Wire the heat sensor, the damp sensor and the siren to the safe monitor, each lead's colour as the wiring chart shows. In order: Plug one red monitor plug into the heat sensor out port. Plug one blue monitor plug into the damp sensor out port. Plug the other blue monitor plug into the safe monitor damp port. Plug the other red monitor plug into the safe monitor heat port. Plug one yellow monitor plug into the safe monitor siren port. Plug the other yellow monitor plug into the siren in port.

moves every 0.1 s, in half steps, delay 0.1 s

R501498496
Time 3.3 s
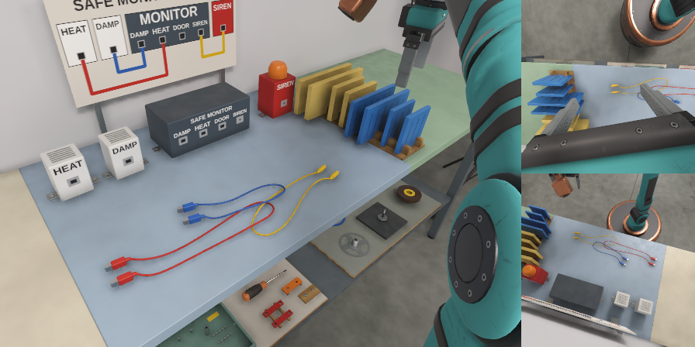C538 R571568419500600500443500418110

R490498491503502503500
R473500485508504508500
R449502472515506514500
R428504460520508520500
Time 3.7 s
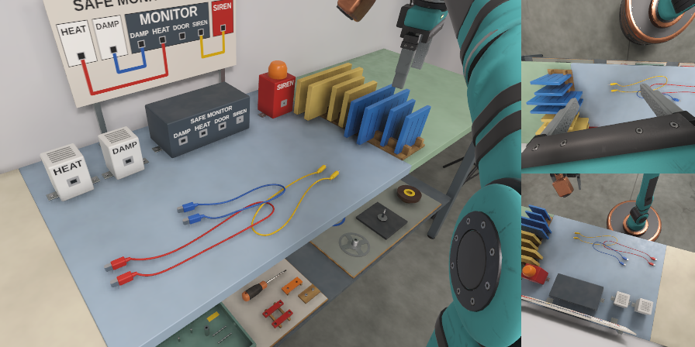C538 R568568418498600502442501418110

R410504451524512525500
R396506446528514528500
R391508442531514531500
R385508441532514533500
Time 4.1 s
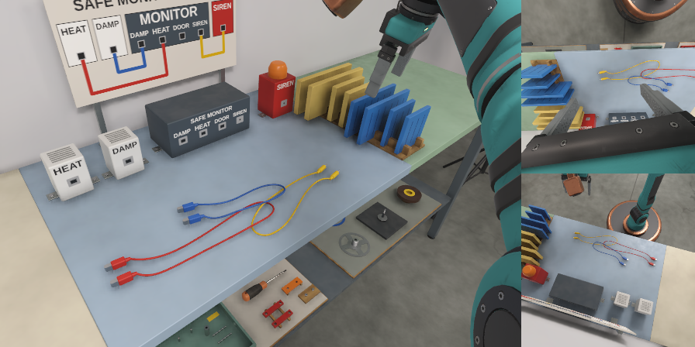C538 R554569411486598516437503423110

R386508439532514533500
R386508439532516533500
R386508439532516533500
R384510438532516533500
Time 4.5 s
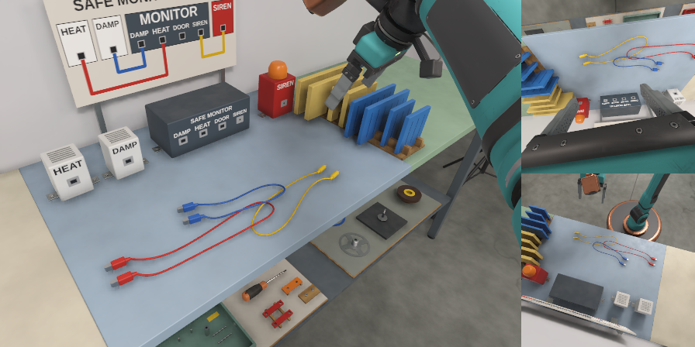C538 R535571402471589534430505429110

R386510439532514535500
R386510439532514535500
R395508443531514533500
R406506448528512528500
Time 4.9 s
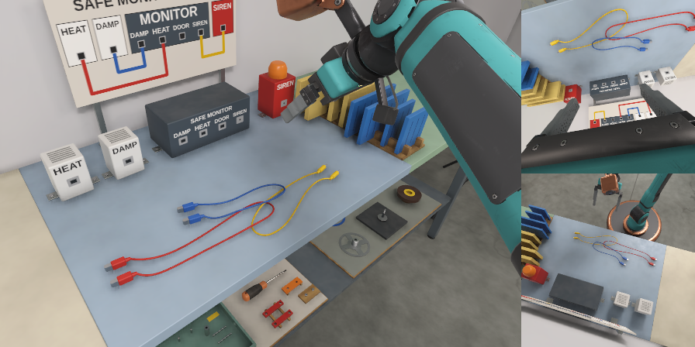C538 R517573392459575552423503436110

R426506458523510523500
R445504467518506517500
R462502478511504513500
R476502488506502508500
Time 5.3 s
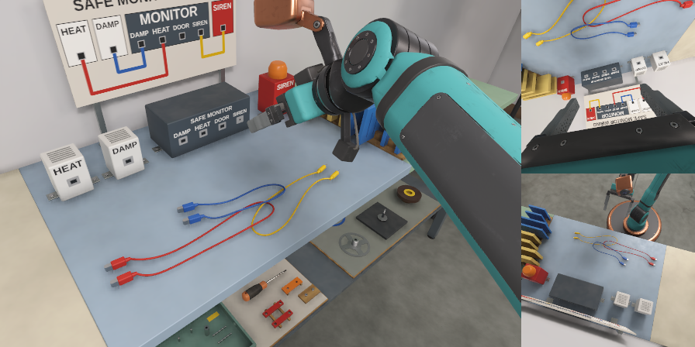C538 R505574386454563563420501440110

R487500494505502505500
R495500497
hold
hold
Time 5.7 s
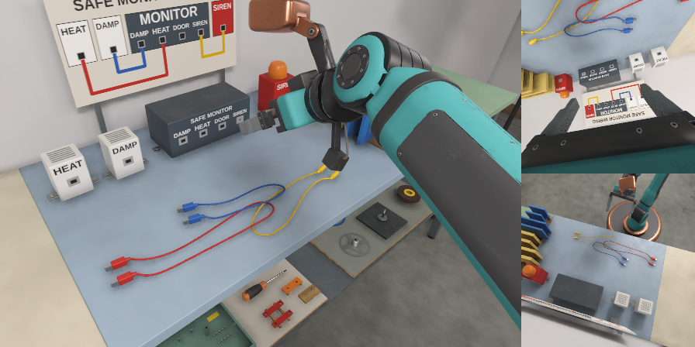C538 R502575384453560565419500441110

hold
R500498500
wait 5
R502498499
hold
hold
hold
R492506498499494498493
R481516495498488493486
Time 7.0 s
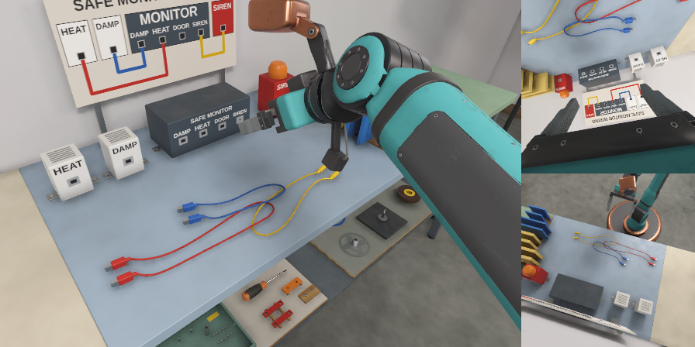C538 R502574384453560565419500441110

R464528488497478489500
R452536485497470487493
R443544481496462484500
R437548481494458484493
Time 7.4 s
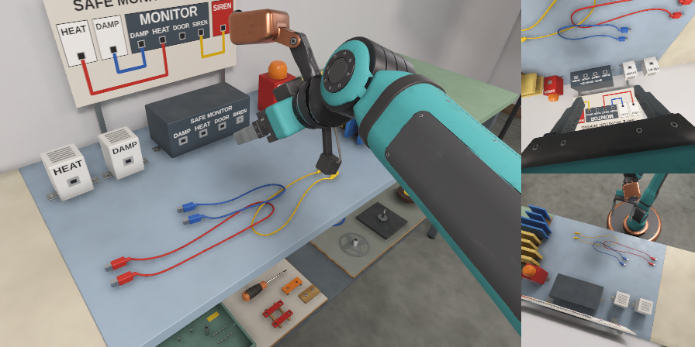C538 R496579382449564558427504432089

R433552480494456484500
R431552478494454484493
R432552476495454486500
R431552478495454486493
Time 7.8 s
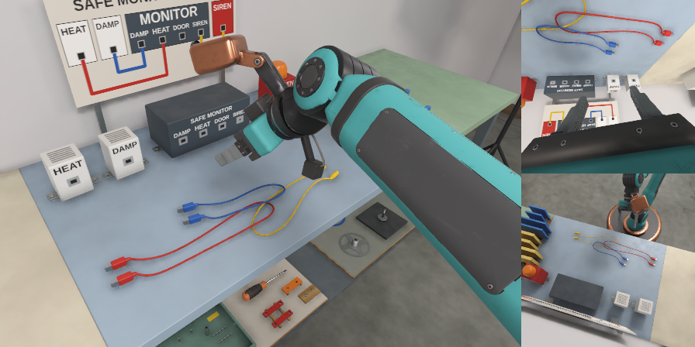C538 R485588379444571543446508416075

R431552478495454488500
R431554478495452488493
R432554476494452490500
R432552476494452490493
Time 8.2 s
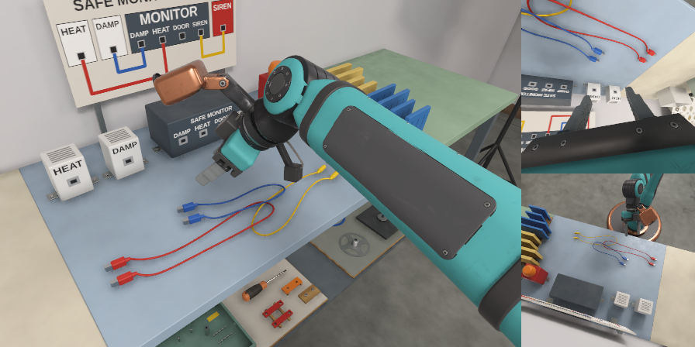C538 R474597376440576526470510405061

R432552476494452492500
R434552476494452492493
R434552474495452495500
R434552474495452497493
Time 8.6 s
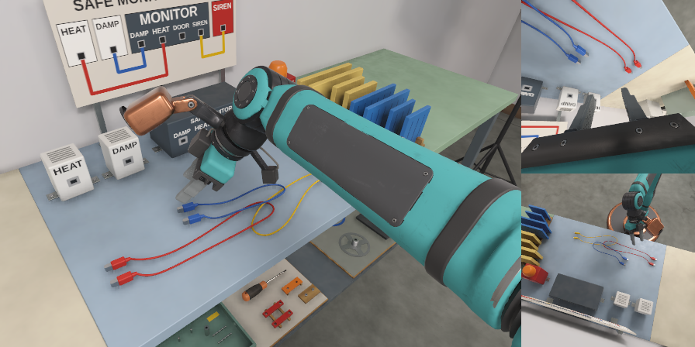C538 R463605372440579508497508400047

R434554474494452498500
R434554474492452498493
R434554474492452500500
R434554474491452502494
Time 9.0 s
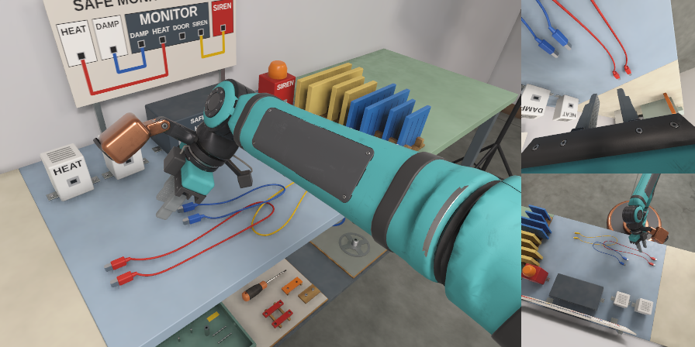C538 R452615368442581490523505403033

R440550476493456502500
R448546476493462502500
R460538479494472500500
R469530484494480500500
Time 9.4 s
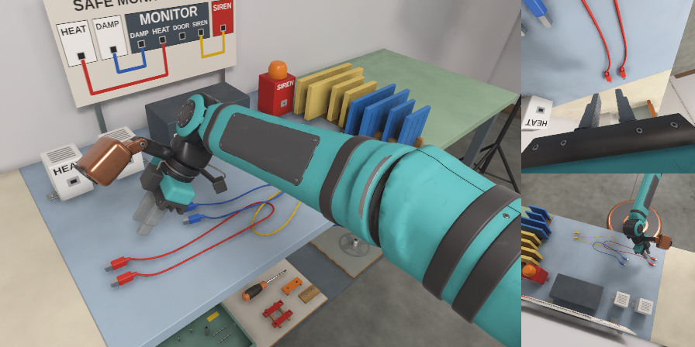C538 R442623364446580473546502411027

R480520489
R487512493
R495506495
R497502495
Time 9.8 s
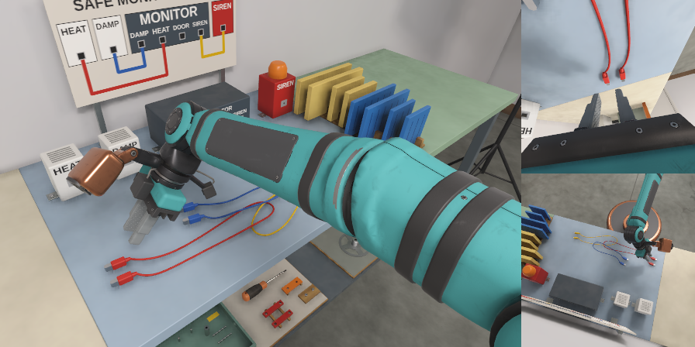C538 R439627363447579468551500414027

hold
hold
hold
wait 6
R497506495496500507500
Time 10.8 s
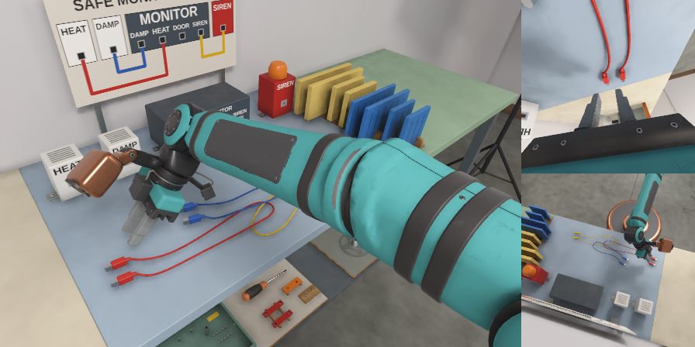C538 R438627362447579468551499414027

R491516494492498514500
R486528492488498524500
R484534492484498529500
R484542492481498532500
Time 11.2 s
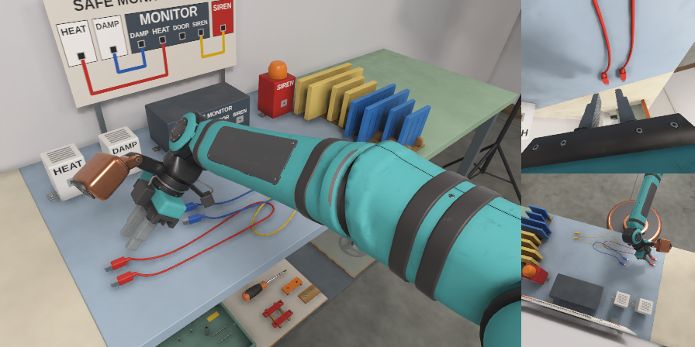C538 R437630361441573464552500415027

R484544492481500532500
R486542492488500524500
R489536493492500514500
R493526494
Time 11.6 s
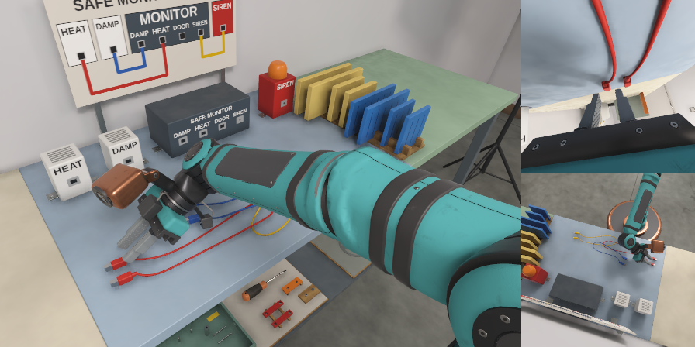C538 R434637360431559458553500415027

R495518495
hold
hold
R501500498
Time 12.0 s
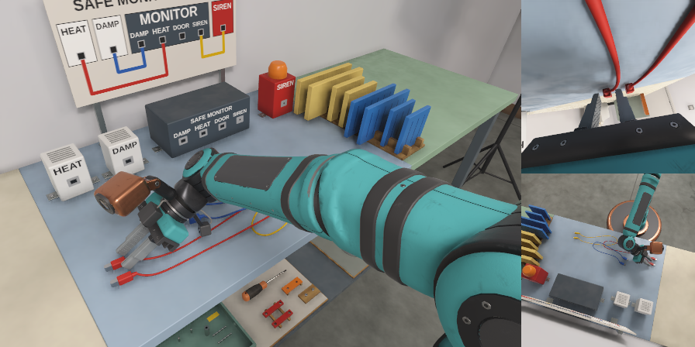C538 R433640360430557457553500415027

hold
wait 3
R502498499500500500479
hold
hold
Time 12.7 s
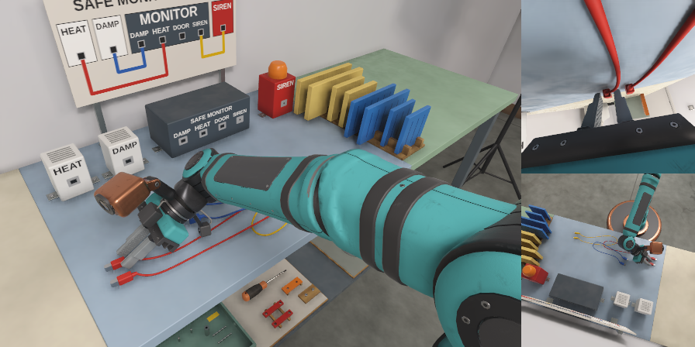C538 R433641360430557457553500415013

hold
R501490498
R501474498
R500458500496504501500
R499448504487510501500
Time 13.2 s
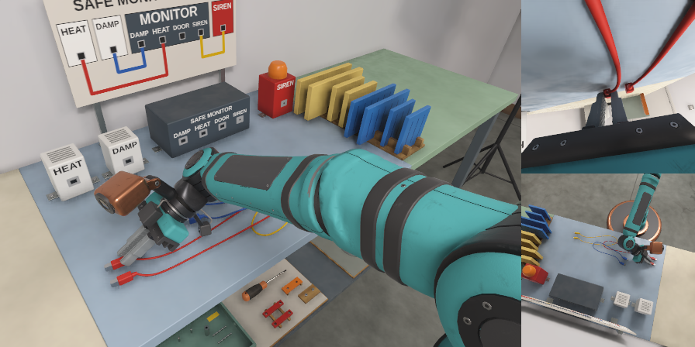C538 R433640360430557457553500415012

R495450511477516502500
R491458518468524502500
R488468524462528502500
R487476527460530502500
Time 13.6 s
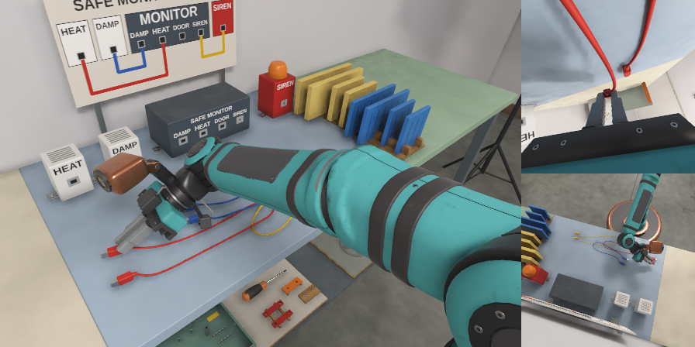C538 R432632361427552456546491412012

R485482531460530504500
R485486533460530504500
R483490533460530504500
R483490533460530504500
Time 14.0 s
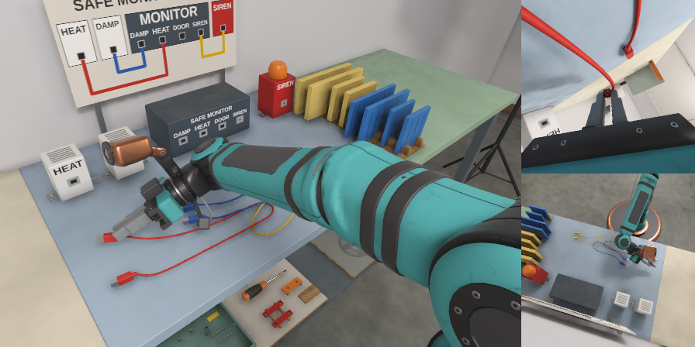C538 R430629366419542459531471410012

R483490533460532504500
R485490533458532503500
R485492531458532501500
R485492531458530501500
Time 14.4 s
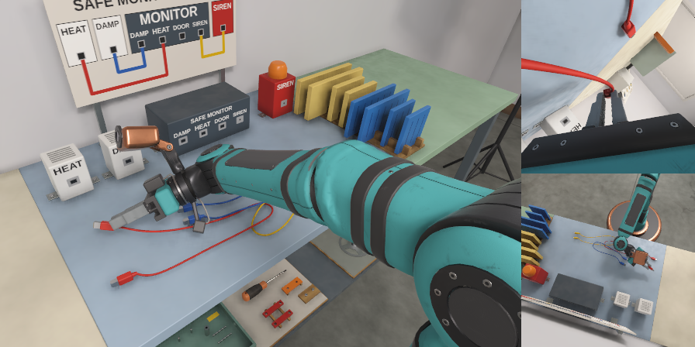C538 R427628372412531465517451415012

R485492531460530502500
R485492533460530504500
R485492533460532504500
R483494533460532504500
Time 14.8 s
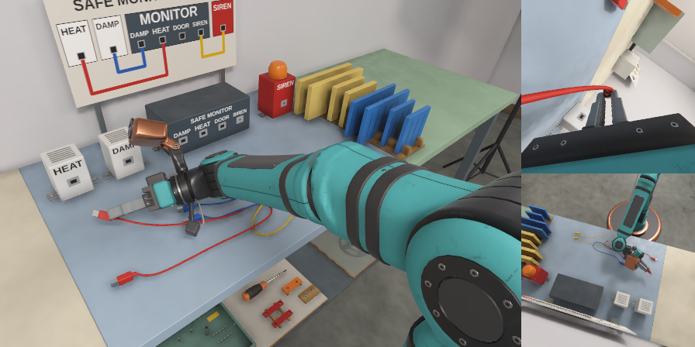C538 R425627378406523474504432427012

R484494531460532502500
R486494529460530502500
R486494529460530502500
R486494529460530502500
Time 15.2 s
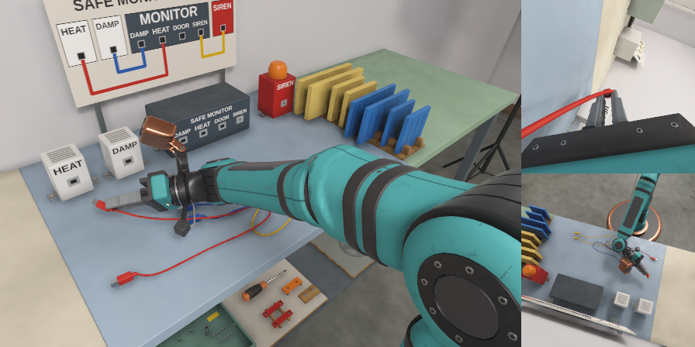C538 R422626383403517486493417445012

R484494529458532501500
R484494529458532501500
R484496529460532504500
R486496529460532504500
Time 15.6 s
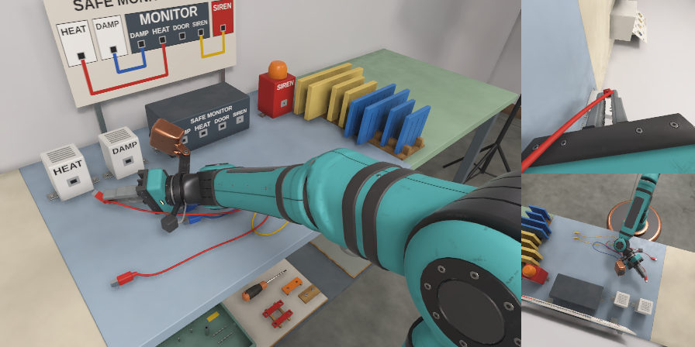C538 R419625388401514499487406468012

R486498529460532502500
R484498529458530501500
R485498527462528502500
R485498525467526501500
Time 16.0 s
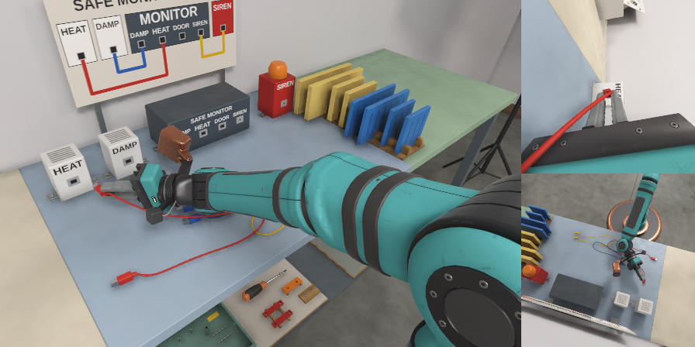C538 R417625393402514513485401493012

R486500523473522501500
R486500521479516501500
R487500517487510501500
R490500514494506500500
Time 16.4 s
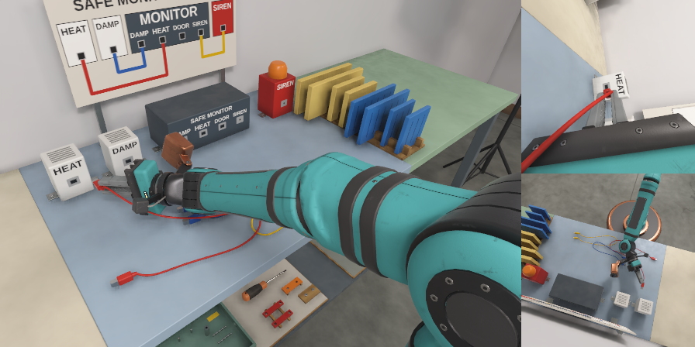C538 R414626397404517523486402512012

R494500509
R495500505
R498498501
hold
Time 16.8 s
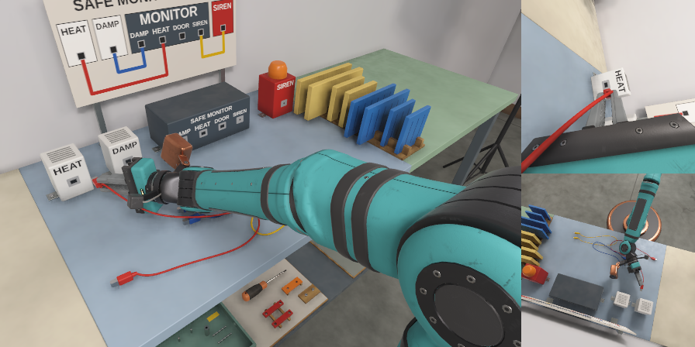C538 R412626400405517525486402515012

hold
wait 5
R491500496498500499500
R481504495
R467510493
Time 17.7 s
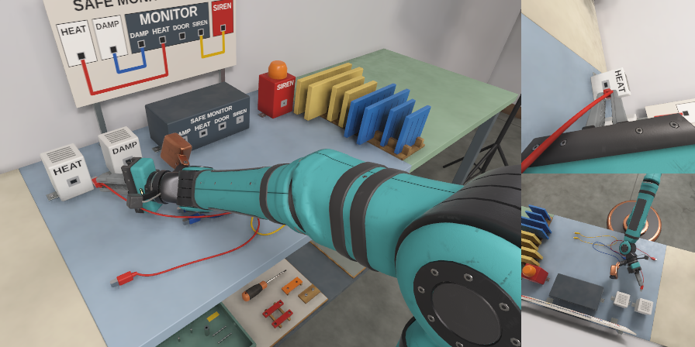C538 R412626400405517525486402515012

R456512493
R453514496
R454512502
R463510509499500502500
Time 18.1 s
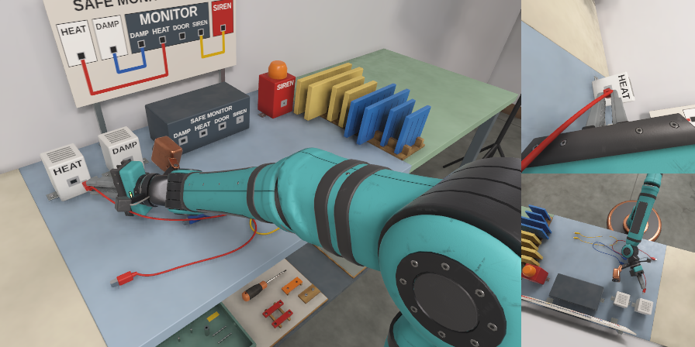C538 R406628399405518525486402516012

R470506511
R480506513
R487502511
R491500510
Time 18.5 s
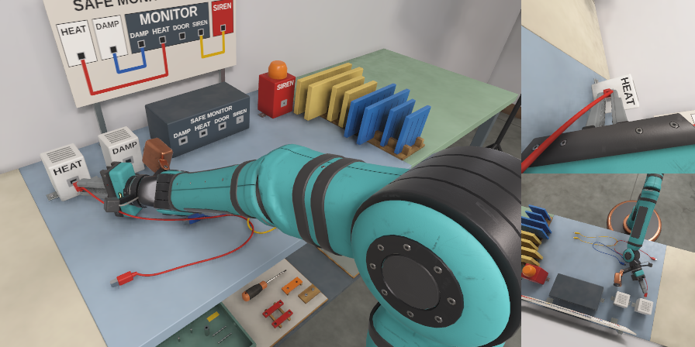C538 R400630401405517525487402517012

R494500509
R494502507502500499500
R495504503503500497500
R498506501506500493500
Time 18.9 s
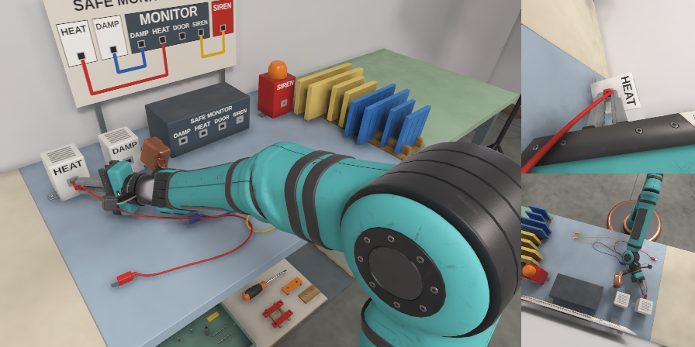C538 R399631402405517524487402516012

R495510503507498489500
R495514503509498488500
R495516503507498487500
R495516503505498489500
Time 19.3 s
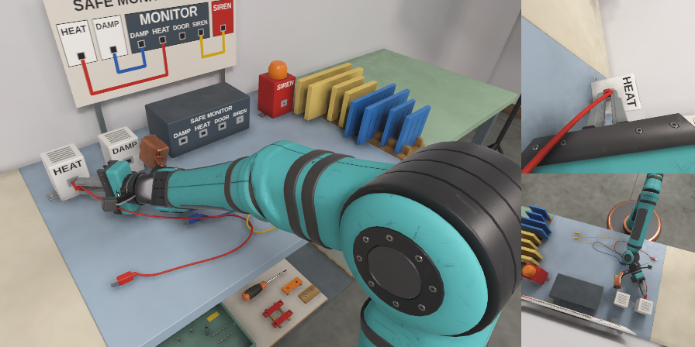C538 R398631403405519524483402512012

R493516502503500490500
R491510504
R491504504
R490502508
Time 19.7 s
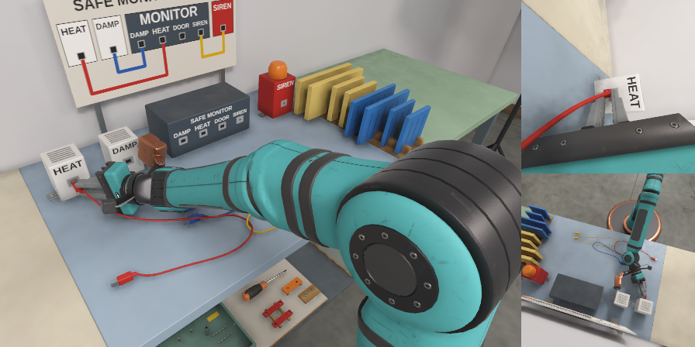C538 R398633403406522524479403508013

R487502509499500498500
R490502508
R488502507
hold
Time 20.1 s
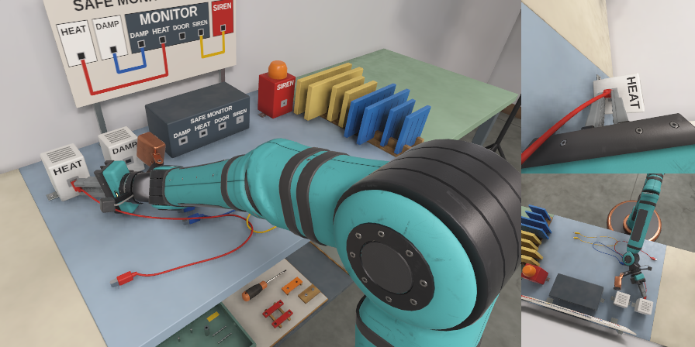C538 R397633404406523524479403509013

R490504506
hold
hold
R491502504
R490502506
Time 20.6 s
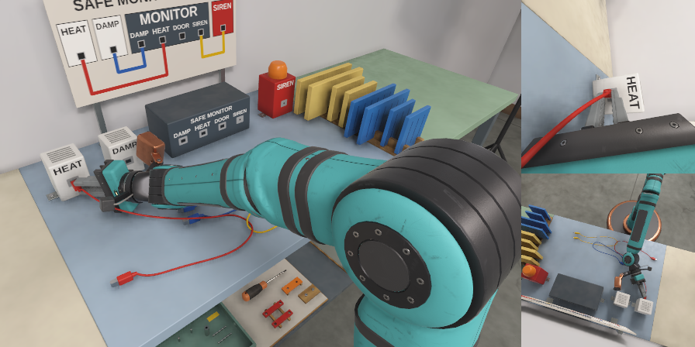C538 R397633404405522524479403508013

hold
R490504506
hold
hold
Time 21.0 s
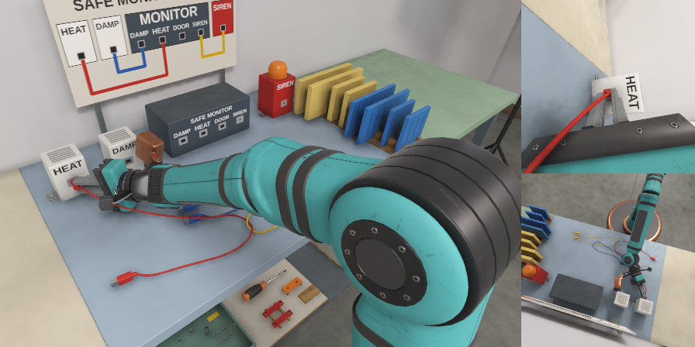C538 R396633405405522524479403508013

R493506502
hold
R498504501
R500502500
R501502498
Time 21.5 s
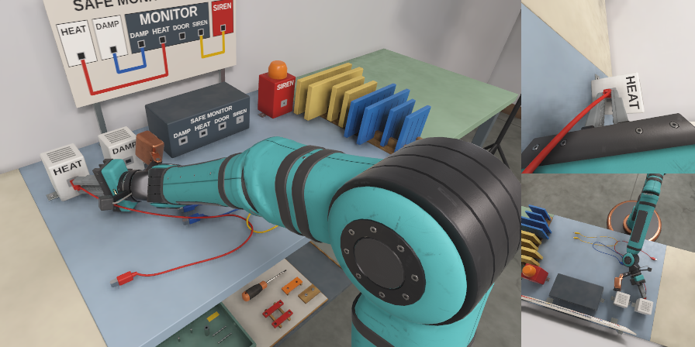C538 R396633405405522524479403508013

R503502497
hold
hold
R501504496499500498514
